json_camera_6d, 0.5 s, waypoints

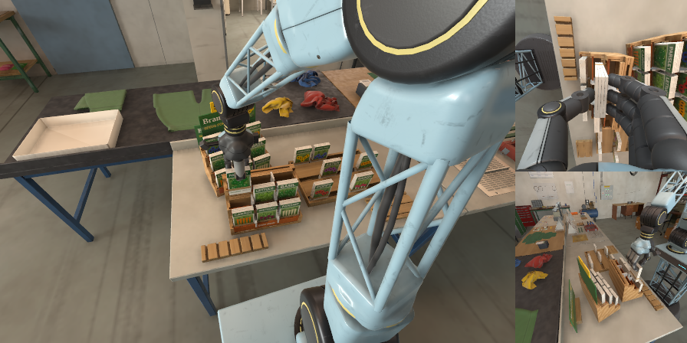R -64 -4 775, -2 63 78, -19 -77 61, 15, tips 0 -21 176, 30 17 178, 0 17 178, -30 18 178. Base. Camera 858, 0 -68 -73
{"arm": {"position": [-0.064, -0.004, 0.775], "rotation": [-0.981, 0.139, -0.135, -0.193, -0.765, 0.614], "gripper": 0.015, "thumb": [0.000, -0.021, 0.176], "index": [0.030, 0.017, 0.178], "middle": [0.000, 0.017, 0.178], "ring": [-0.030, 0.018, 0.178]}, "base": [0.000, 0.000, 0.000]}

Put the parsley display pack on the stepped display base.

{"arm": {"position": [-0.064, 0.022, 0.801], "rotation": [-0.981, 0.139, -0.134, -0.193, -0.765, 0.614], "gripper": 0.000, "thumb": [0.000, -0.011, 0.172], "index": [0.030, 0.013, 0.176], "middle": [0.000, 0.010, 0.176], "ring": [-0.030, 0.015, 0.177]}, "base": [0.000, 0.000, 0.000]}
